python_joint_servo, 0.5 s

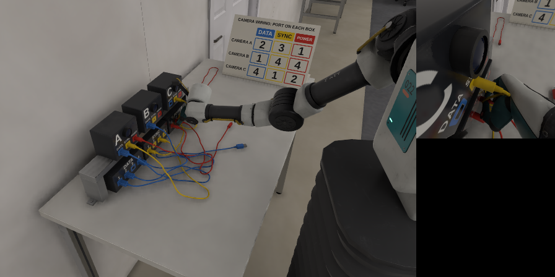R joints 32 23 45 -9 -56 115, 571 -541 18, 56 8 -83, -26 -93 -27, 0, tips 16 36 105, 18 57 108, 7 45 63, -10 43 56, -22 42 51. Torso joints 452. Base. Camera 356 435 722, 8 -78 -62, -99 -11 1
arm.servo_j([0.551, 0.394, 0.794, -0.157, -0.971, 2.009])
arm.gripper.move(0.000)
arm.move_thumb(0.016, 0.036, 0.105)
arm.move_index(0.018, 0.057, 0.108)
arm.move_middle(0.007, 0.045, 0.063)
arm.move_ring(-0.010, 0.043, 0.056)
arm.move_little(-0.022, 0.042, 0.051)
torso.move(0.452)
base.move(0.000, 0.000, 0.000)

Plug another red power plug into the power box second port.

arm.servo_j([0.544, 0.395, 0.808, -0.154, -0.974, 2.009])
arm.gripper.move(0.009)
arm.move_thumb(0.018, 0.029, 0.107)
arm.move_index(0.017, 0.065, 0.108)
arm.move_middle(0.007, 0.043, 0.071)
arm.move_ring(-0.010, 0.041, 0.062)
arm.move_little(-0.021, 0.040, 0.057)
base.move(0.000, 0.000, 0.001)
